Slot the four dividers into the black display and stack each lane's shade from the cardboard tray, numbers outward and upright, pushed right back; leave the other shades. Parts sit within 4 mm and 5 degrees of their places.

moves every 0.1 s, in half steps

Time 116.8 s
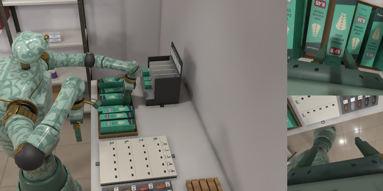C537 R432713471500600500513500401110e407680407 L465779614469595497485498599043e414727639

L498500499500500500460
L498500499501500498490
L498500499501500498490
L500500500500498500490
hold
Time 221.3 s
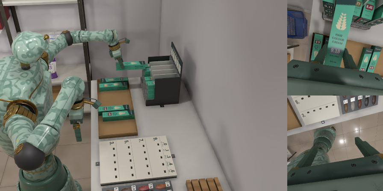C537 R432713472500600500513500401110e407680407 L464745654530595505514501401043e378705668

L536502506
L518500503
L506498500
hold
hold
L506498500501500498500
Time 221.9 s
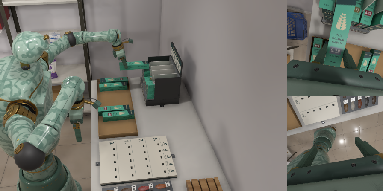C537 R432713472500600500513500401110e407680407 L468745654530595505514501401043e383706667

L516498502
L528498505
L541498505
L555498507
L567498509
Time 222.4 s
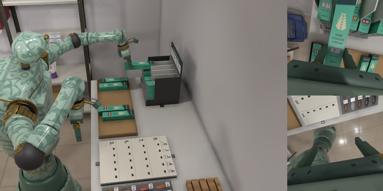C537 R432713472500600500513500401110e407680407 L476745656530595505514501401043e392707663

L567504509
L557510507
L536516506
L518518503
L506512500
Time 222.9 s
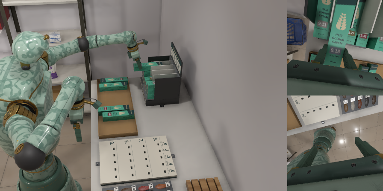C537 R432713472500600500513500401110e407680407 L491749658530595505514501401043e403708655

hold
hold
L499500502502498501510
hold
L498498499500500500500
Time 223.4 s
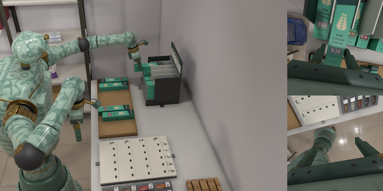C537 R432713471500600500513500401110e407680407 L491750658530595506515502401053e404708655

hold
L496498499
L484500498
L465500497
L442502495500500496500e439496541
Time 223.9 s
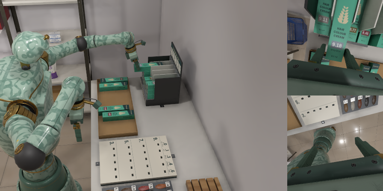C537 R432713471500600500513500401110e407680407 L486750657531595507515502401053e400709658

L430504492501500487500
L435506490502500477500
L452508486503500471500
L475506471502500479500
L497502463500500489500
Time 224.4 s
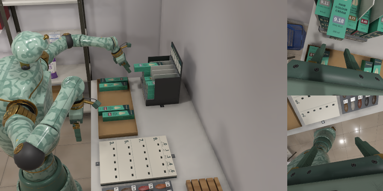C537 R431713472500600500513500401110e407680407 L473751652549587509515502401053e379709668

L525502473
L546500488
L556498500
L560498506
L559498508
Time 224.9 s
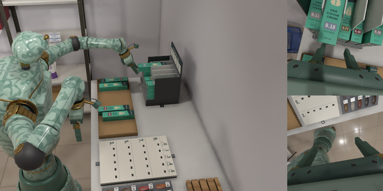C537 R432713472500600500513500401110e407680407 L487751651549587508515501401053e389711663

L554498506
L539498504
L526498504
L512498502
hold
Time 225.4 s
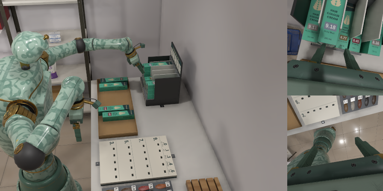C537 R431713472500600500513500401110e407680407 L495751652549587509516501401053e398712658

hold
L488494498
L468490494
L447492482500502500500
L432498465499502502500
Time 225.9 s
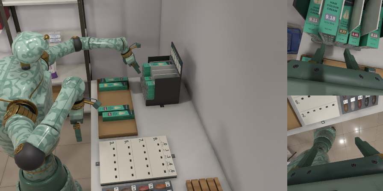C537 R432713472500600500513500401110e407680407 L487750648550586509515501401053e392711662

L428516442500500504500
L427532422500500504500
L423540410500500506500
L417544403
L414546400500502506500
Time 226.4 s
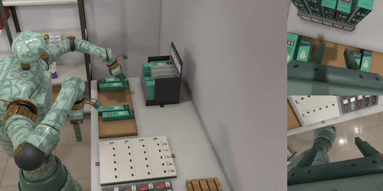C537 R432713472500600500513500401110e407680407 L466759626547588509515502401053e384713665

L415546398499502508500
L417544399e522516487
L418544402500500506500
L428538414500500506500
L441532430
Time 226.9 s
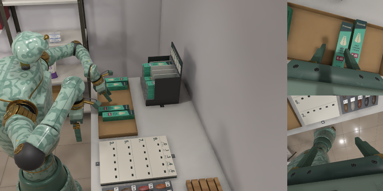C537 R432713471500600500513500401110e407680407 L445770600543590508515502401053e391719661

L458522449499502504500
L473514470
L486506486499500502500
hold
hold
hold
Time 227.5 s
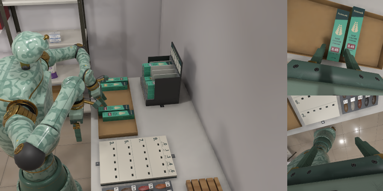C537 R432713472500600500513500401110e407680407 L441773594542590508514502401053e395722658

L499512513508500501496
L498524523514500501500
L497528525514500501500
L498526521510500502500
L499522513506500500500
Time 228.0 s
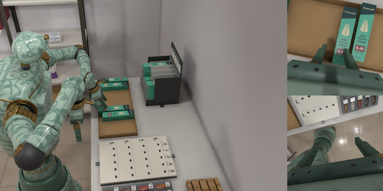C537 R432713471500600500513500401110e407680407 L440778599541590516514511402049e394724658

L499518508
L498512510
L497504514
L495504517
L498504516
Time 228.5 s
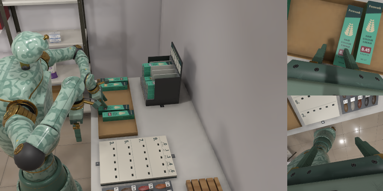C537 R432713471500600500513500401110e407680407 L440781602541589517514512402050e391724659

L498504510
L500502506
L500496500500502500500
L500490496497502501500
L502486479492504499500
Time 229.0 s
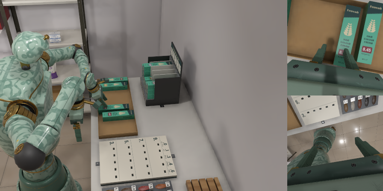C537 R432713472500600500513500401110e407680407 L440780603541590515513511401049e390724660

L505490465487508499500
L505494465486508499500
L504494474488506498500
L501496486
L500498496498502499500
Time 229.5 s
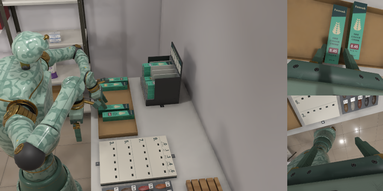C537 R432713472500600500513500401110e407680407 L441778595543590504508501400049e391724659

hold
L498500499
L498502499500498500503
L497506503499494502500
L495510507499490502500
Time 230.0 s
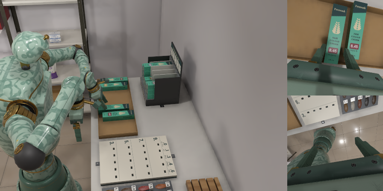C537 R432713472500600500513500401110e407680407 L441778595543590504508501400052e391724659

L495520507
L497528503
L500530500
L498526499
L498514499
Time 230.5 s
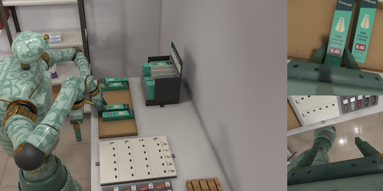C537 R432713471500600500513500401110e407680407 L440786596542591506512500401052e390728659

L498504499500500500460
L500500500500500500460
L500500500500500500460
L500500500500500500490
L500500500500500500490
L500500500500500500490
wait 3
L500482500
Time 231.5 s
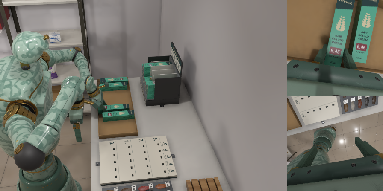C537 R432713472500600500513500401110e407680407 L440786596542591506512500401043e389728659

L501460503
L506442511
L513432527
L525432553500498500500
L538432579
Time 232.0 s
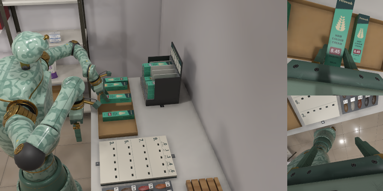C537 R432713471500600500513500401110e407680407 L445769605542591506513500401043e387719663

L544430592500496500500
L547430594
L555440579
L566456562
L573478537503498497500e531494491
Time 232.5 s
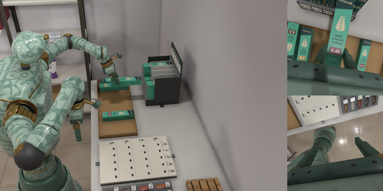C537 R431713472500600500513500401110e407680407 L460755626541591507514501401043e380710667

L577492522
L562498511
L543500504
L521500502
hold
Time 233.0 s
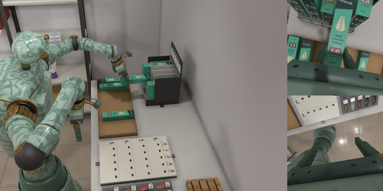C537 R432713472500600500513500401110e407680407 L472754629541591508515502401043e390711663

hold
hold
hold
L505496498
L510492497499500502500
L518492498
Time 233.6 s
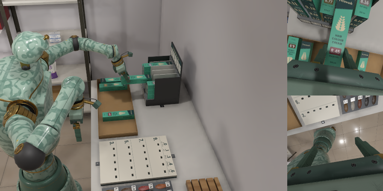C537 R432713472500600500513500401110e407680407 L474754629541591508515502401043e391710663

L527496502
L539498504
L549498506
L559498508
L565498508
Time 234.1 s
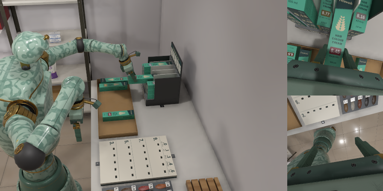C537 R432713472500600500513500401110e407680407 L484754630540591507515501401043e400711657

L559504508
L546512507
L528516505
L514516503
L504510501
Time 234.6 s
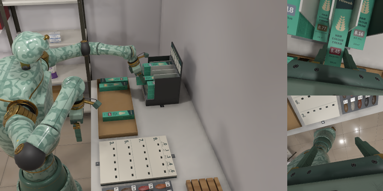C537 R432713472500600500513500401110e407680407 L497758632540591508515502401043e407714651

hold
hold
L498500499500500500510
hold
hold
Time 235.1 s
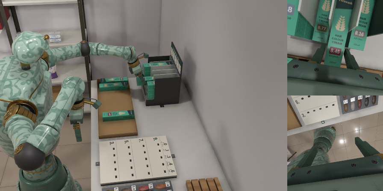C537 R432713472500600500513500401110e407680407 L497758632541591508515502401053e407714651

hold
L498500499
L484500498
L465500497
L443502493
L428504491500500496500
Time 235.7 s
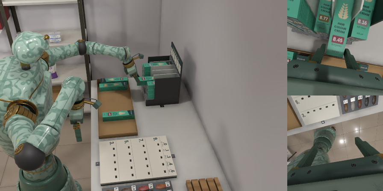C537 R432713472500600500513500401110e407680407 L487758631542590508515502401053e401714656

L435506490502500490500
L449510487502500488500
L472508474502500490500
L497502464500500496500
L522500470
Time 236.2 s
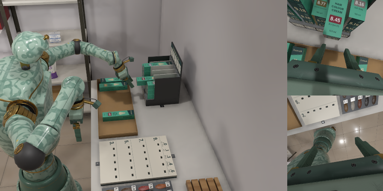C537 R432713471500600500513500401110e407680407 L480760624549587509515501401053e393715661

L542500486
L554500500
L559498508e538496474
L557496507
L549496506
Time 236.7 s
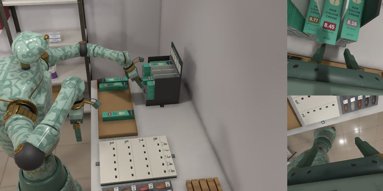C537 R432713472500600500513500401110e407680407 L494760625549587509515501401053e403716654

L538498506
L526498504
L512498502
hold
hold
hold
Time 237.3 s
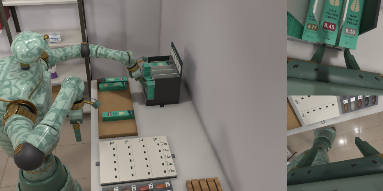C537 R431713471500600500513500401110e407680407 L499760625548587509515501401053e407716650

L490494498
L470490495
L445492481
L428496465
L420510445499500504500
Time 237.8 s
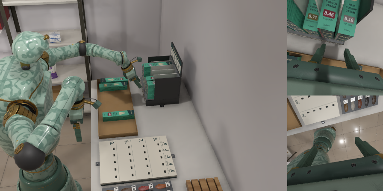C537 R432713472500600500513500401110e407680407 L488758621550586509515501401053e401715655

L416526424500500506500
L412534412500500506500
L405536407499500508500
L405534407499500508500
L407534408500500506500
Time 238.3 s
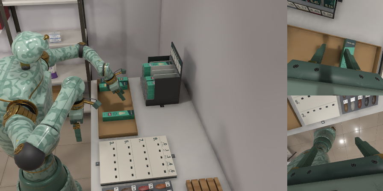C537 R432713472500600500513500401110e407680407 L464766598545589508515501401053e402719654

L420530419500500506500
L435524436
L451518455500500504500
L469512471
L484506485
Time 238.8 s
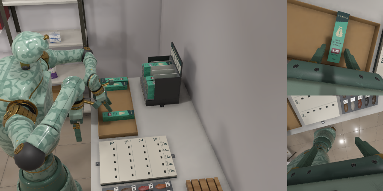C537 R432713471500600500513500401110e407680407 L449772582543590508515501401053e409723647

hold
hold
L500498500
hold
hold
L501514496497500501500
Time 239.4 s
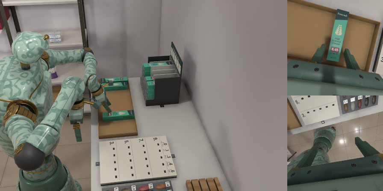C537 R432713471500600500513500401110e407680407 L448773581542590507515501401053e409723647

L503530493
L502544494498500499500
L499552497
L497544501
L497532501
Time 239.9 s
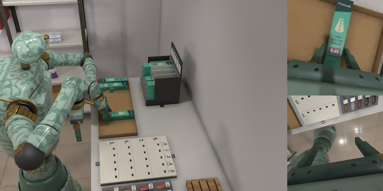C537 R432713472500600500513500401110e407680407 L449785580542591506515500401053e407730646

L498516499
L500504500500500500460
L500500500500500500460
L500500500500500500460
hold
hold
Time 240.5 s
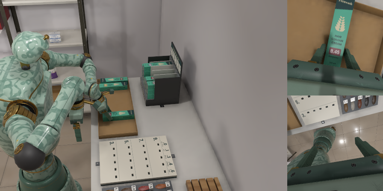C537 R432713471500600500513500401110e407680407 L449786580542591507515500401046e406731645

hold
L500500500498500499490
L500500500498500499490
L500500500500500500490
hold
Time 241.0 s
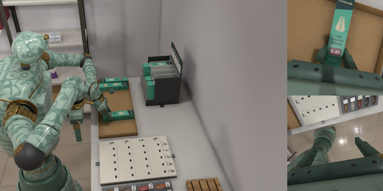C537 R432713471500600500513500401110e407680407 L449786580542591506515500401043e406731645

hold
L500480500
L499458504
L501440515
L504432529
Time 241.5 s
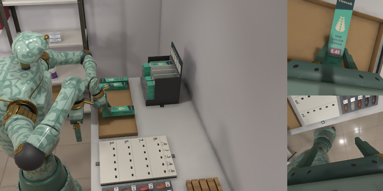C537 R432713471500600500513500401110e407680407 L449777582542591506515499401043e407727647

L509428559
L513430589
L515428605
L515424609
L515422609503500499500
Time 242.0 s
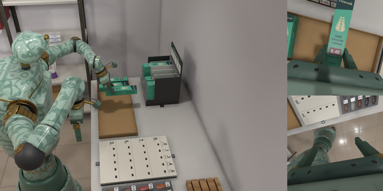C537 R432713472500600500513500401110e407680407 L453756608542591506515500401043e391713662

L518428603
L529442586
L543458566
L563478542
L575492523
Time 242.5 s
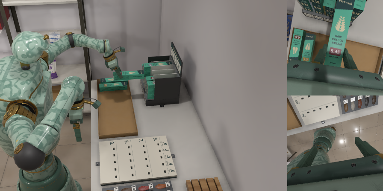C537 R432713472500600500513500401110e407680407 L464745627541591507515501401043e384707666

L565496510
L543498504
L521500502
hold
hold
hold
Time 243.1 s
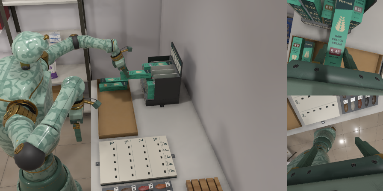C537 R432713472500600500513500401110e407680407 L473745628542591508515501401043e391708663

hold
hold
L504496500
L511494500499500502500
L521494502
L528496505
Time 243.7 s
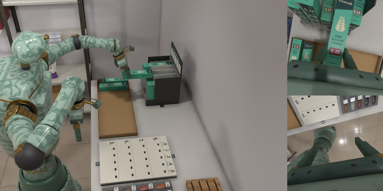C537 R432713472500600500513500401110e407680407 L476745629540591507515501401043e393708662

L538498506
L549498506e534498479
L559498508e537494476
L564500508e541500471
L557506507
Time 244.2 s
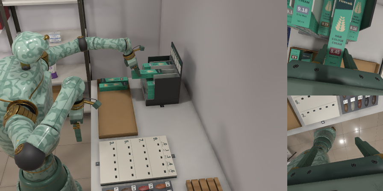C537 R432713471500600500513500401110e407681407 L491745631540592507515501401043e403708655

L545512507501500496500
L526516504
L513516501
L504510501
hold
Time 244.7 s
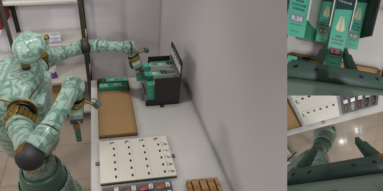C537 R432713472500600500513500401110e407681407 L497749632541591507515501401043e407710651

hold
hold
L498498499499500502510
hold
L500500500500500500500
L500500500
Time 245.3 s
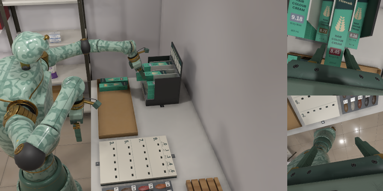C537 R432713471500600500513500401110e407681407 L497749632541591507515501401053e408710651

L490500498
L474500496
L453500494501500498500
L435504492501500496500
L430508492500500494500
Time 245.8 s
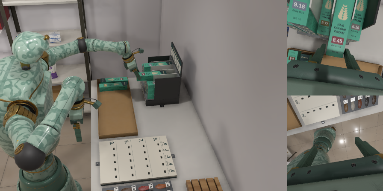C537 R432713472500600500513500401110e407681407 L487750631542590508515502401053e400710657

L437510491501500487500
L459508480501500487500
L483504466
L509502467
L532500478
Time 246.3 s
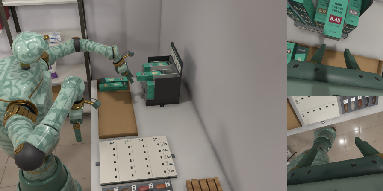C537 R432713471500600500513500401110e407681407 L479751624549587508515501401053e394712661

L548500493500500500500
L559500504
L559498508
L555498508
L545498507
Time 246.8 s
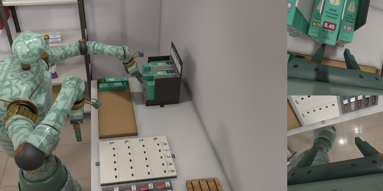C537 R432713472500600500513500401110e407681407 L494752625549587508515501401053e405713653

L535496505
L520496504
L506498500501500498500
hold
hold
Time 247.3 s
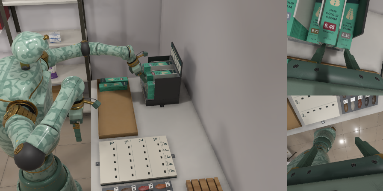C537 R431713472500600500513500401110e407681407 L499751625549587509516501401053e408713651

L504500501
hold
hold
L487494499
L468488498501502498540
L444484502501502498540
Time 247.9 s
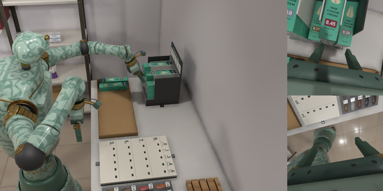C537 R432713471500600500513500401110e407681407 L494750625550586509515501401077e406713653

L425484510499500497540
L422486523500500496518
L427492534502500494500
L443496529501500496500
L465496519499500497500
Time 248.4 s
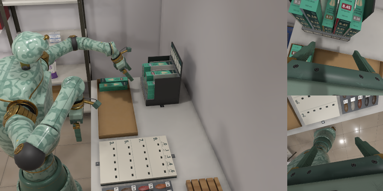C537 R431713472500600500513500401110e407681407 L476747631554584509515501401110e388711664

L482498508
hold
hold
hold
hold
